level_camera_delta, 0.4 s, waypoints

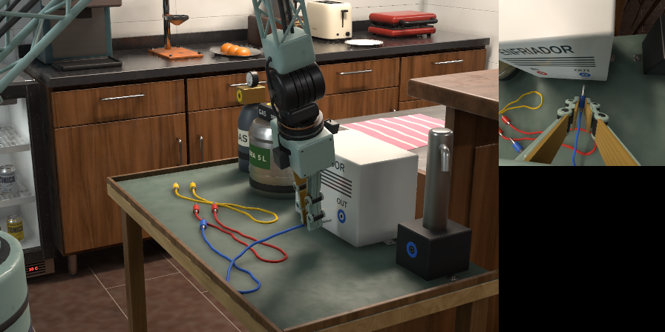R 128 579 1493, 13 92 36, 44 28 -86, 14. Camera 651, 0 30 95, 100 1 0

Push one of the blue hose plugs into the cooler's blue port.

R511498507501501498486
